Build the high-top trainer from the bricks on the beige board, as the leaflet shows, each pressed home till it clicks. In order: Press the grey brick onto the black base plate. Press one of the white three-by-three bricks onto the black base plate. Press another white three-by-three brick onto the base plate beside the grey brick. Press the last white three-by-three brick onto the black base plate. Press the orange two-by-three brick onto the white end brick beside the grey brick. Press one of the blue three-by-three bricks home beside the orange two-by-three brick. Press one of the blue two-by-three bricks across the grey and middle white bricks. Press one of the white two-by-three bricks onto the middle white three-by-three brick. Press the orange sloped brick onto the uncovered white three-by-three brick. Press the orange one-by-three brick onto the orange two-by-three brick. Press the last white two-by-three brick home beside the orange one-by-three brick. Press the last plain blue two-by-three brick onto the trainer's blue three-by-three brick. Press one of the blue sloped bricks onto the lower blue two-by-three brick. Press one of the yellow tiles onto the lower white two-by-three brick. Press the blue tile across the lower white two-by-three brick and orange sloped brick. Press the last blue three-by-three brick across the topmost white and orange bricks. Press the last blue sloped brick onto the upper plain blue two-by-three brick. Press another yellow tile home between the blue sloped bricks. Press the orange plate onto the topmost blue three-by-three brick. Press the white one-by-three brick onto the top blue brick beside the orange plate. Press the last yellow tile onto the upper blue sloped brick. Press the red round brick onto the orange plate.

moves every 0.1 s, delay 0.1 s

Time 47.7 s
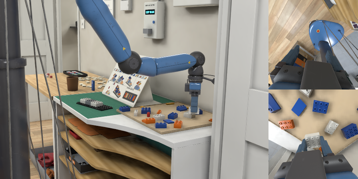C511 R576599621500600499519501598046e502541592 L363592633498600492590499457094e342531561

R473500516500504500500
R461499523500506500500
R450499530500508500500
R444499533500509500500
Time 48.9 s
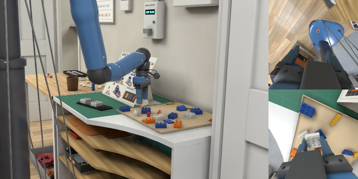C511 R511598659500600499552501586046e468552593 L363592633497600492590499457094e342531561

R442500535501509501500
R442499535500509501500
R443500535500509501500
R446502534501508501500
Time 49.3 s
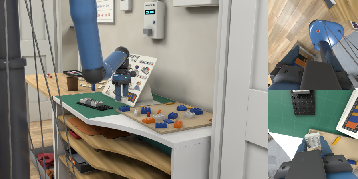C511 R485598674501600499563500578046e463551599 L363592633497600492590499457094e342531561

R455507527501507501500
R466511521500505501500
R480516513500503501500
R491518507
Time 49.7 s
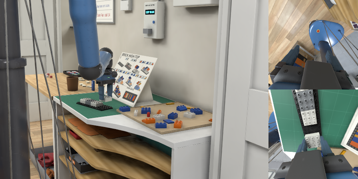C511 R467602684500600499570501572046e459549605 L363592633498600492590499457094e342531561

R497515502501501500500
R500509501
R500504500
R500501500
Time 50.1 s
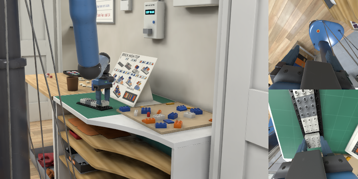C511 R466607685500600500571500571046e459549605 L363592633498600492590499457094e342531561

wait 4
R500500500
hold
hold
R498501503
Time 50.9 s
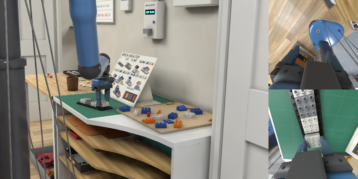C511 R466608685500600500571500571046e459549605 L363592633498600492590499457094e342531561

R497503505
R498504503
R499504501
R499503500
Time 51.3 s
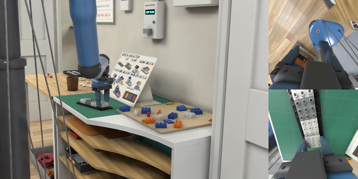C511 R465609686500600500571500571046e459549607 L363592633498600492590499457094e342531561

R500502500
R500502500
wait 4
R500505500
R500508500
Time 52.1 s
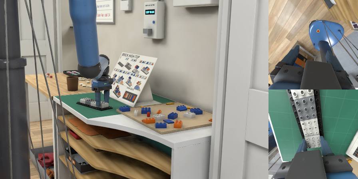C511 R465609686500600500571500571046e459549607 L363592633498600492590499457094e342531561

R500510500
R500512500
R500515499
R500516499
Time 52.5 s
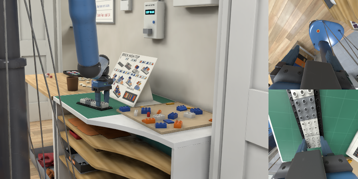C511 R465610686500600500571500571046e459548607 L363592632498600492590499457094e342531561

hold
hold
hold
hold
hold
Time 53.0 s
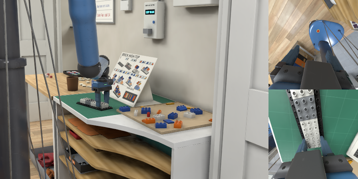C511 R465610686500600500571500571046e459548607 L363592632498600492590499457094e342531561

R500507499
R500501499500500500512
R500499500
hold
hold
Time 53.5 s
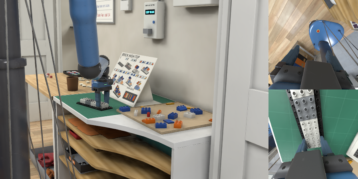C511 R465610687500600500571500571058e459549607 L363592633498600492590499457094e342532561

R500498499
R500495499
R501492499
R503486498
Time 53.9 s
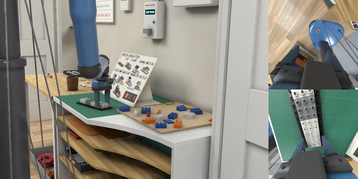C511 R465609686500600500571500571058e459549606 L363592633498600492590499457094e342531561

R508482493499499500500
R517482483500497500500
R527486473500495500500
R538493463500493500500
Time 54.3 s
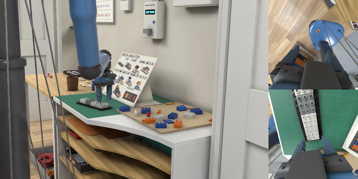C511 R469602683500600500569500572058e460550603 L363592633498600492590498457094e342531561

R546498457500492500500
R549500453499492500500
R549500452499492500500
R549501452500492500500
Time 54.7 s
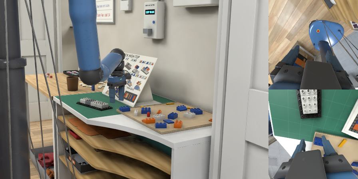C511 R488600665499600500560500580058e462553590 L363592633498600492590499457094e343531561

R550501452500492499500
R550501452499492499500
R550501452499492499500
R551501453499492499500
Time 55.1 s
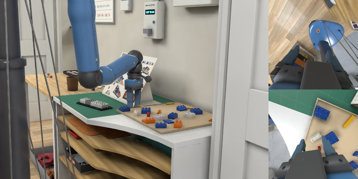C511 R512600642499600500549500587058e463555580 L363592633498600492590498457094e343531561

R551500452499492499500
R550500452500492499500
R550501453500492499500
R549502454499492499500
